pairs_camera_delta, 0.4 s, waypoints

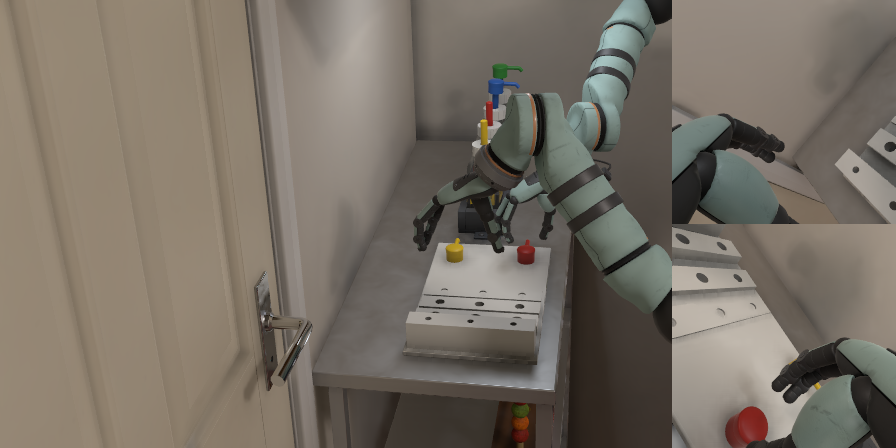R 307 17 1675, 3 90 44, -100 4 -1, 42, tips 12 12 104, 20 66 105, 5 67 105. L 165 25 1375, 7 90 43, 95 7 -31, 81, tips 13 10 103, 18 -89 104, 3 -89 105. Base. Camera 828, -7 -90 -44

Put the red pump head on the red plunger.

R: position x=+3 y=+29 z=+14 rotation rx=-0.1 ry=+0.0 rz=+0.0 grip=+1 thumb thumb_x=+0 thumb_y=+0 thumb_z=+0 index index_x=+0 index_y=+1 index_z=+0 middle middle_x=+0 middle_y=+0 middle_z=+0 | L: position x=+0 y=+0 z=+0 | base forward=+0 left=+0 turn_left=+0.0
